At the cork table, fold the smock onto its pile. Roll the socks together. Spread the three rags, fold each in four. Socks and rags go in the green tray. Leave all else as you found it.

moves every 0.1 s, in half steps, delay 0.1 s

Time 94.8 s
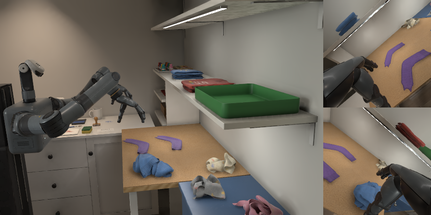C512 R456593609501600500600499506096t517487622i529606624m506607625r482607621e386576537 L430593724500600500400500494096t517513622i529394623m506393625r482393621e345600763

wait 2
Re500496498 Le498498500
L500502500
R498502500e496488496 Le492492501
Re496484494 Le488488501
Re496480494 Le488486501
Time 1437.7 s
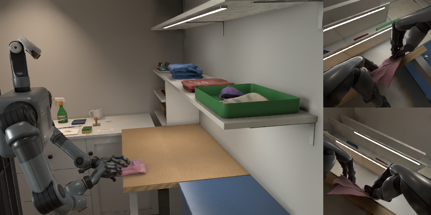C512 R439650582587531537529405512000t514540623i524549625m506552627r487548621e395625480 L438661608575562478437578502096t517511622i528400625m506395625r482395621e324611666

L500504500
hold
L500502500
Li501495498
L500502500i501494498
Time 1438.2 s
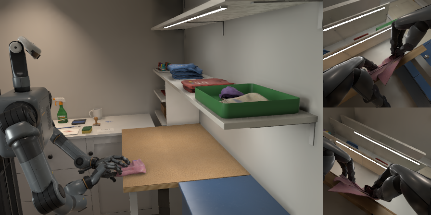C512 R439650582587531537529405512000t514540623i524549625m506552627r487548621e395625480 L438661608576562478437578502096t517511622i528400625m506395625r482395621e324611666

Li501493498
Li501495498
Li500499500
hold
L500502500
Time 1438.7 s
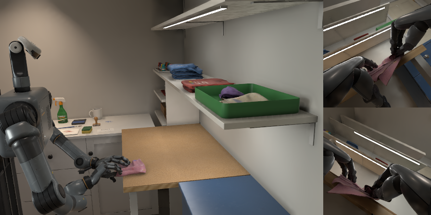C512 R439650582587531537529405512000t514540623i524549625m506552627r487548621e395625480 L438662608576562478437578502096t517511622i529395624m506394625r482395621e324612666

hold
L500502500m500501500
hold
L500504500
Lm500502500
hold
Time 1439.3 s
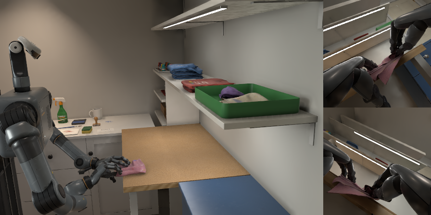C512 R439650582587531537529405512000t514540623i524549625m506552627r487548621e395625480 L438662608576561478437578502096t517511622i529396624m506393624r482395621e324612666

hold
Lm500503501
hold
Lm500504501
L500502500
hold
Lm500504501
Lm500505501
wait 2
L498502500m500505501
L496502500
L492502499
L490502499m500506501
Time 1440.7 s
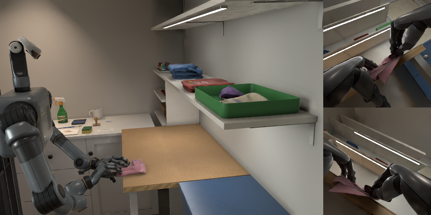C512 R439650582587531537529405512000t514540623i524549625m506552627r487548621e395625480 L438662608576561478437578502096t517511622i529396624m506394624r482395621e324612666

L488502499
L490502497
L492502497m500506501
hold
Lm500507501
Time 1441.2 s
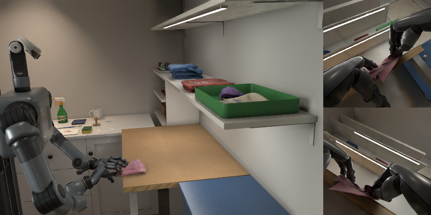C512 R439650582587531537529405512000t514540623i524549625m506552627r487548621e395625480 L435662607576561478437578502096t517511622i529396624m506394624r482395621e323611667

L498502500
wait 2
Lm500507501
L496496502502500498500t500495501i499508500m500502500r500504500
L492490501504500496500t500490501i499513501m500501500r501510500
L488486503504500494500t500489501i499513500m500499500r501511499
L486486505503502492500t500487500i499513500r501510499
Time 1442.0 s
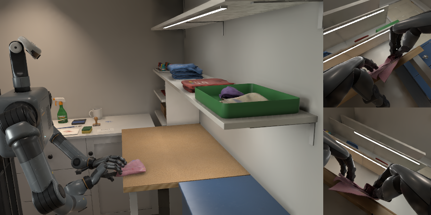C512 R439650582587531537529405512000t514540623i524549625m506552627r487548621e395625480 L434661608577560479439579504087t517504624i528405625m506396625r483402622e322610667

L486484505503502492500t500488500i499512500r501511500
L484482505503502492500t500488500i499512500r501513500
L484484505501500490500t500493500i499505500r501512500
L482486505501500488500t500494500i500505500r500505500
L483486507501502488500r500504500
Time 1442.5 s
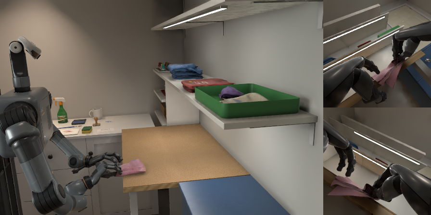C512 R439650582587531537529405512000t514540623i524549625m506552627r487548621e395625480 L430656609582554479446584506064t517488624i527421625m506394625r484420621e320606669

L486484505501502490500
L490484503501502490500t500498500
L492484499503502488500t500499500i500502500m500501500r499492500
L494484498501502486500t501489499i499507499m500504501r499492500
L496482496501502486500t500498500i500499500m500505500r500502500
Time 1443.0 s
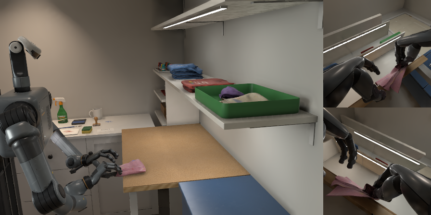C512 R439650582587531537529405512000t514540623i524549625m506552627r487548621e395625480 L426652610587545479455589508059t517485624i526424625m506395625r484418621e320603671

L500482496501504486500i500498500m500509500r500505500
L504484496499504488500m500511499
L506492494499502490500m500511500r500502500
L506500494499502492500t500501500m500512500
L510504495500502494500m500512500
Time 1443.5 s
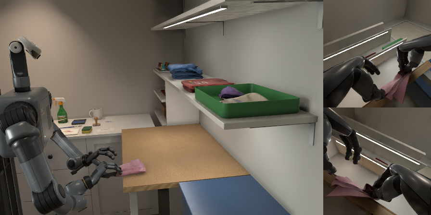C512 R439650582587531537529405512000t514540623i524549625m506552627r487548621e395625480 L427648609591535476466594508050t517483624i526423625m506409625r485422621e321605671

L514504497500500496500m500512500r500501500
L516506497498500498500t500492499i500505500m500500499
L518504495498500498500t501481496i499510498m500500499
L522504496t500500499i500499500m500501500
L526502496t500508501m500505501
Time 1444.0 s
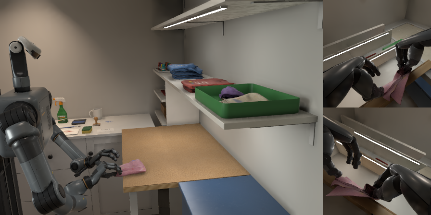C512 R439650582587531537529405512000t514540623i524549625m506552627r487548621e395625480 L431649608592532476469595508031t517472622i526430624m506418624r485423621e325608669

L520502497e507514490
L508502499500500500500e501508492
hold
hold
hold
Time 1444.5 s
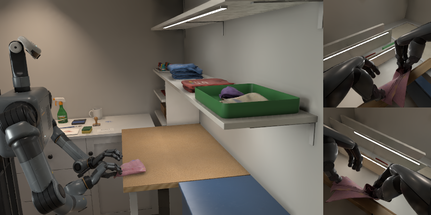C512 R439650582587531537529405512000t514540623i524549625m506552627r487548621e395624480 L435649607592531476470595508044t517483624i526424625m506423625r485423621e327611668

hold
L500502498t500503500i500497500m500497500r500497500
L498504498
L498510498500498498500i500497500
L498516496e510508497
L502518494e518508499
L506518494e518508499
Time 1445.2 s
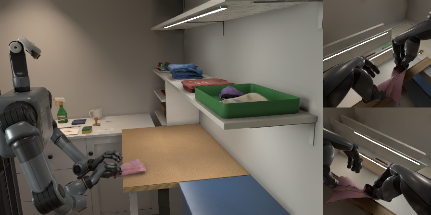C512 R439650582587531537529405512000t514540623i524549625m506552627r487548621e395624480 L434652607592531476470595508049t517486624i527420625m506420625r484420621e328612667

L508514497
L512506497
L512504499
L512502499
hold
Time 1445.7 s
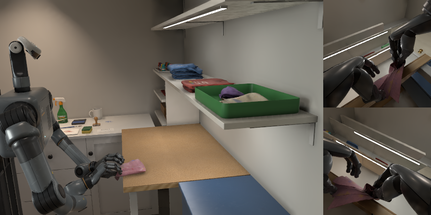C512 R439650582587531537529405512000t514540623i524549625m506552627r487548621e395625480 L437655606592531477470595507049t517486624i527420625m506420625r484420621e331614666

hold
hold
hold
hold
hold
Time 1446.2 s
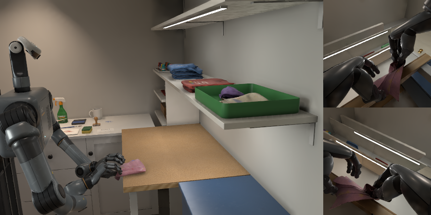C512 R439650582587531537529405512000t514540623i524549625m506552627r487548621e395625480 L438655606592531477470595508050t517486624i527420625m506420625r484420621e332614666

hold
L500502500
L500504502
L500506502
L500508500500502500500
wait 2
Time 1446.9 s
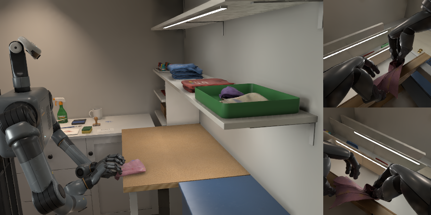C512 R439650582587531537529405512000t514540623i524549625m506552627r487548621e395625480 L438656606592531476470595508050t517486624i527420625m506420625r484420621e333615666

hold
L498496500t500494500i500505500m500506500r500505500
L496494502500498500500
Li500505500m500506500r500505500
L498498502t500496500i500505500m500506500r500505500
L498498502t500496500i500505500m500506500r500505500
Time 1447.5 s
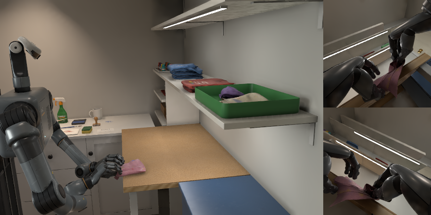C512 R439650582587531537529405512000t514540623i524549625m506552627r487548621e395625480 L437655606592531477470595507039t517481624i526425625m506425625r485425621e332614666

L498498500i500504500m500506500r500505500
L498496500t500496500i500504500m500506500r500505500
L498496500t500496500i500504500m500506500r500505500
L498496500t500495500i500504500m500506500r500505500
L498496500t500495500i500505500m500506500r500505500
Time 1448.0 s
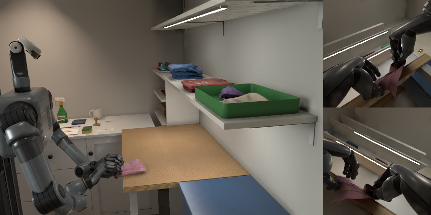C512 R439650582587531537529405512000t514540623i524549625m506552627r487548621e395625480 L437655606592531477470595508026t517476624i525431625m506435625r486432621e331614667

L498496502t500495500i500504500m500506500r500505500
Lt500495500i500505500m500506500r500505500
L498498500t500495500i500505500m500506499r500505500
L498498500t500495500i500505500m500506499r500505500
L498498500t500495500i500505500m500506500r500505500
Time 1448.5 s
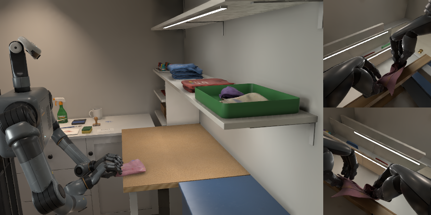C512 R439650582587531537529405512000t514540623i524549625m506552627r487548621e395625480 L436654606592531477470595508013t517470624i525438625m506443625r486439621e331613667

L498498500t500494500i500505500m500505500r500505500
L498498502t500494500i500505500m500506500r500506500
L500498502t500493500i499506500r501506500
L500498500t500492499i499507500r501506500
Lt500496499i499508499m500503498
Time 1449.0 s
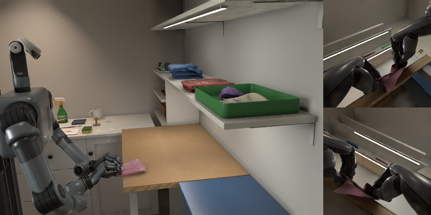C512 R439650582587531537529405512000t514540623i524549625m506552627r487548621e395625480 L436653607592531477470595508003t517465625i524443625m506448626r487447621e331613667

Lt501487496m500506497
Lt503475491i499513494m500509495
Lt505464485i499517492m500512494
Lt505461482i498519490m500513493
hold
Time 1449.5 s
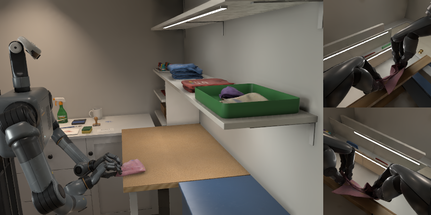C512 R439650582587531537529405512000t514540623i524549625m506552627r487548621e395625480 L436653607592531477470595508001t516466625i524449625m506449626r487452621e330613667

Lt505461482
Lm500514493
Li498521491
hold
hold
hold
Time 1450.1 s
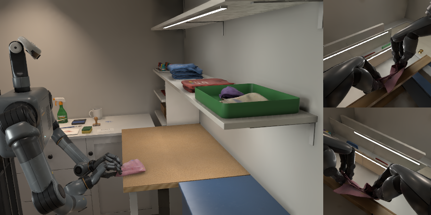C512 R439650582587531537529405512000t514540623i524549625m506552627r487548621e395625480 L436653607592531477470595508000t516464625i524446626m506448627r487452621e330613667

L500498500
hold
L498496498
L494494498
L492494497
L490496497
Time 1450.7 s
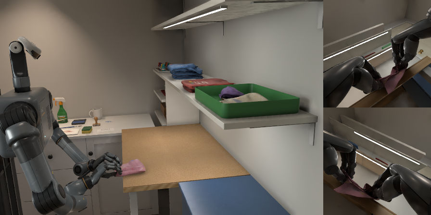C512 R439650582587531537529405512000t514540623i524549625m506552627r487548621e395625480 L435652606592531477470595507000t516464625i524446626m506448627r487452621e330612668

L488498497
L488498497
L490498495
L492498495
L494498498
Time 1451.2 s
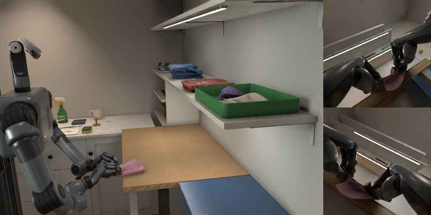C512 R439650582587531537529405512000t514540623i524549625m506552627r487548621e395625480 L432652605592531477470595508000t516464625i524446626m506448627r487452621e328611668

L496500500
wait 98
Li498521490
hold
hold
hold
Lt505466485i499518492m500512493r500498500
L500498500t502489497i500498500m500493500r499486503
L498498500500502500500t500524501i502475502m500472501r496460502
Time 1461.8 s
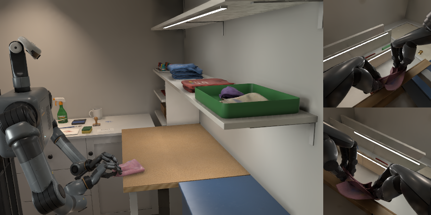C512 R439650582587531537529405512000t514540623i524549625m506552627r487548621e395625480 L432652605592531477470595508000t516463625i524446626m506448627r487452621e328611668

L496500502t501540499i504462500m500460499r496458500
L496500502t501545499i504460498m500461497
L494502502t500527497i502476497m500477496
L490502503t500510498m500491498r499491498
L486502503
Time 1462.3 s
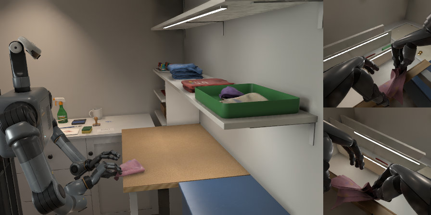C512 R439650582587531537529405512000t514540623i524549625m506552627r487548621e395625480 L431651605592531476470595508084t517504624i528403625m506403625r483407622e328610669

L486500503
L486500503
L486502503
L486504501
L488506501
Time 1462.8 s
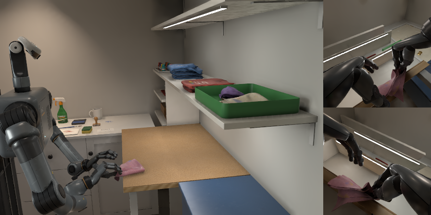C512 R439650582587531537529405512000t514540623i524549625m506552627r487548621e395625480 L427652606592531476470595508088t517506623i528401625m506401624r483401621e326609669

L490506501
L494506500
L496508498
L498510498
L498512498
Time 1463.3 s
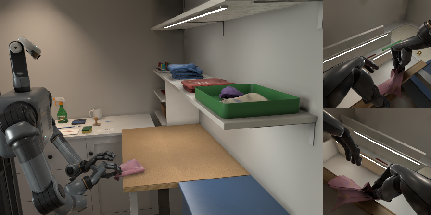C512 R439650582587531537529405512000t514540623i524549625m506552627r487548621e395625480 L425653607592531476470595508088t517506623i528401625m506401624r483401621e325609669

L498512498
L498512496
L500512496
L502510496
L504510496
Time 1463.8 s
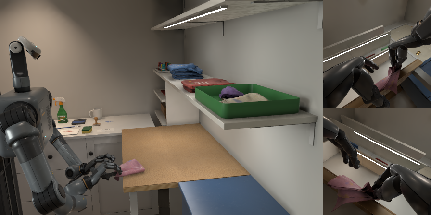C512 R439650582587531537529405512000t514540623i524549625m506552627r487548621e395625480 L424657606592531476470595508088t517506623i528401625m506401624r483401621e326611668

L506510496
L508510497
L508508497
L510506497
L510506497502500502500
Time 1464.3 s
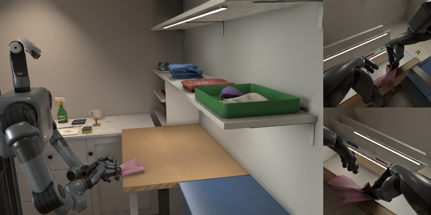C512 R439650582587531537529405512000t514540623i524549625m506552627r487548621e395625480 L426660605592531476470595508088t517506623i528401625m506401624r483401621e327613666

L510504497e500506494
L508502497
L506500498
L504498498
hold
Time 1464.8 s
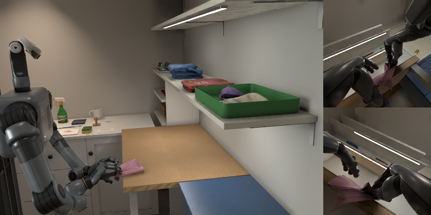C512 R439650582587531537529405512000t514540623i524549625m506552627r487548621e395625480 L428661604592532476470595508088t517506623i528401625m506401624r483401621e328614665

L502500500
hold
L500500500
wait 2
R502498498498498500500t506527487i499483492m500490493r500501500 L502498498t500505499i500495499m500495500r500495500
R502494496t504512495i500497498m500501498r499508501 L508496497498496498500
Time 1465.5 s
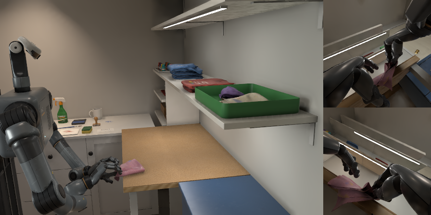C512 R439650582587531537529405512000t514540623i524549625m506552627r487548621e395625480 L429661604592532476469595508088t517506623i528401625m506401624r483401621e328615665

R504494496500496498500t503493500i501512501m500514501r499515501 L512496495498494498500i500497500
R506494494500494498500t503487501i501513500m500514500r498519501 L514500495500494500500t500501500i500499500
R507494492500492500500t504484501i502517500m500513499r499512500 L517500493500492500500
R507494492500492500500t501490501i501511500m500505498 L519500489500492500500
R507494490500492500500t500497500i500505500r500501499 L521500487500492500500
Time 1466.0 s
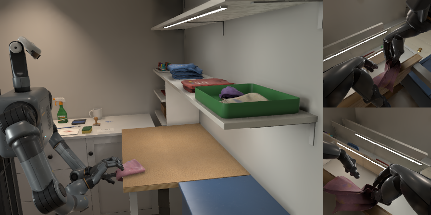C512 R440648581586531541528405514019t517529624i525563625m506566626r486566622e397622477 L432660603593531481470595506096t517511623i529398625m506396625r482396621e329617662

R505494490500492500500 L521500489500494500500
R505496488500492500500 L521500491500494500500
R505498490500490500500i500499500 L520500493500494500500
R505498492500492500500 L519498493500494500500
R503498492500494500500 L514498495
